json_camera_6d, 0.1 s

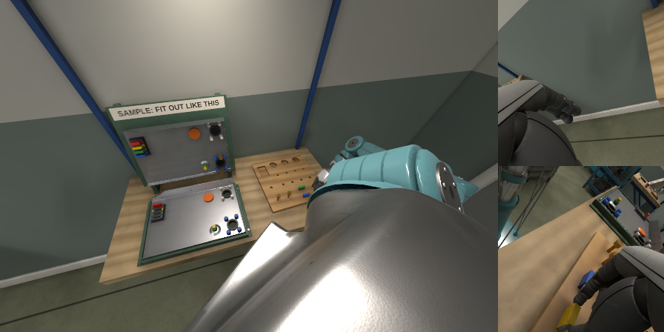R 311 102 721, 0 69 72, -95 23 -22, 15, tips 15 25 125, 15 68 126, 6 43 74. L -447 333 204, 0 69 72, 76 46 -45, 96, tips 15 12 123, 21 -106 124, 4 -106 125. Base. Head -50 46. Camera 633, 0 -69 -72
{"right": {"position": [0.311, 0.102, 0.721], "rotation": [0.321, 0.683, -0.656, -0.947, 0.230, -0.223], "gripper": 0.015, "thumb": [0.015, 0.025, 0.125], "index": [0.015, 0.068, 0.126], "middle": [0.006, 0.043, 0.074]}, "left": {"position": [-0.447, 0.333, 0.204], "rotation": [0.646, -0.550, 0.529, 0.763, 0.463, -0.450], "gripper": 0.096, "thumb": [0.015, 0.012, 0.123], "index": [0.021, -0.106, 0.124], "middle": [0.004, -0.106, 0.125]}, "base": [0.000, 0.000, 0.000], "head": [-0.869, 0.804]}

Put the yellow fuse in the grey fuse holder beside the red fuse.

{"right": {"position": [0.311, 0.102, 0.721], "rotation": [0.320, 0.683, -0.656, -0.947, 0.231, -0.222], "gripper": 0.000, "thumb": [0.015, 0.036, 0.122], "index": [0.016, 0.058, 0.123], "middle": [0.006, 0.043, 0.071]}, "left": {"position": [-0.447, 0.334, 0.204], "rotation": [0.646, -0.550, 0.529, 0.763, 0.463, -0.450], "gripper": 0.096, "thumb": [0.015, 0.012, 0.123], "index": [0.021, -0.106, 0.124], "middle": [0.004, -0.106, 0.125]}, "base": [0.000, 0.000, 0.000], "head": [-0.869, 0.804]}
